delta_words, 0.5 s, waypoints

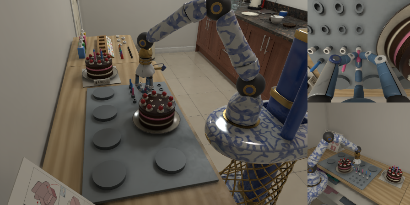R -31 569 975, 0 100 0, -30 0 -95, 4, tips 0 -10 145, 8 5 145, -9 5 145. Base. Camera 645, 1 55 84, 100 -2 0

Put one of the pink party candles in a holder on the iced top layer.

R right 10 up 60 near 10 ccw 1 close 4t500505497i494496497m507495496 B500500500
